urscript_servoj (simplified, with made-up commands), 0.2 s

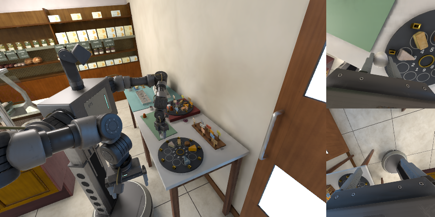R joints 135 52 -130 129 -71 18 -137, 410 -359 1143, 0 0 -100, -88 -47 0, 110. L joints 88 27 -112 115 -70 -11 48, 430 189 925, -1 0 -100, 78 -63 -1, 36. Torso joints 836. Base. Camera 628 -663 1667, -17 85 -50, 99 14 -9
right: servoj([2.3526, 0.8997, -2.2740, 2.2525, -1.2420, 0.3186, -2.3956])
right: rq_move(0)
left: servoj([1.5338, 0.4658, -1.9622, 2.0095, -1.2152, -0.1948, 0.8335])
left: rq_move(171)
set_torso([0.836])
set_base([0.000, 0.000, 0.0000])

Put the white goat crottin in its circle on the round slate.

right: servoj([2.3475, 0.9004, -2.2752, 2.2542, -1.2390, 0.3129, -2.3940])
left: servoj([1.5337, 0.2876, -1.9467, 1.8393, -1.2051, -0.1331, 0.8519])
left: rq_move(176)
set_torso([0.837])
